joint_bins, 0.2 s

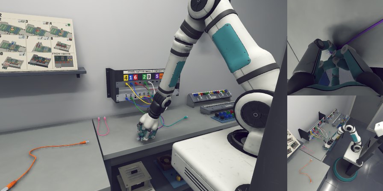R joints -12 29 130 87 13 89, 515 154 870, 29 29 -91, -90 -25 -37, 6, tips 0 -8 137, -14 5 115, 6 8 132, -7 13 136, 21 7 90. Torso joints 703. Base. Camera -144 447 1308, 87 -40 -27, -41 -91 2

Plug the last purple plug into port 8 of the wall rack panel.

128 128 128 128 128 128 0 128 135 121 128 128 128 127 126 128 127 126 130 128 128 128 128 128 128 128
